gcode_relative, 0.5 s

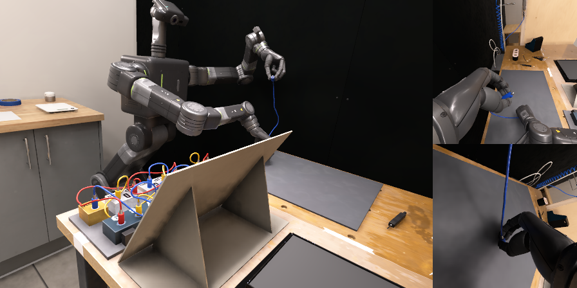R 513 100 888, 11 -26 -96, 92 40 0, 7, tips 16 35 124, 24 58 125, 6 56 125, -10 40 60, -21 40 54. L 484 186 1233, 18 -50 -85, -97 -23 -7, 9, tips 14 -32 125, 23 -56 125, 6 -57 125, -10 -43 56, -22 -42 51. Base. Camera 818 -949 1292, -43 84 -32, 87 48 8

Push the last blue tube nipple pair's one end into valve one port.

T1 G91 G1 X0.1 Y-0.2 Z22.9 A0.0 B0.0 C0.0 S0.0
T1 M100 (thumb) -0.2 1.0 -0.4
T1 M100 (ring) 0.1 0.9 -1.7
T1 M100 (little) -0.6 0.5 -2.1
T2 G91 G1 X6.0 Y0.3 Z-30.1 A2.9 B-3.8 C-16.1 S0.0
